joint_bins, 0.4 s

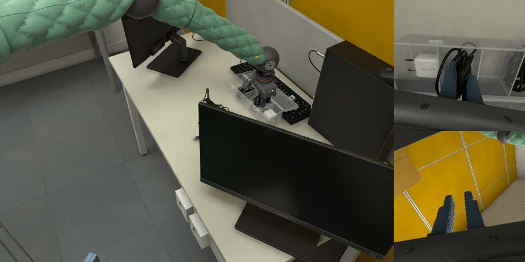R joints 84 53 -96 134 -122 -7 -152, 559 47 545, 9 100 3, -99 9 11, 17. L joints 73 70 -120 49 -60 52 8, 622 965 45, 0 0 -100, -61 79 0, 9. Torso joints 823. Camera 742 -66 951, -25 65 -72, 95 31 -5

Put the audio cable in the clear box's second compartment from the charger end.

128 128 128 128 128 128 128 40 127 128 128 127 129 128 127 18 128
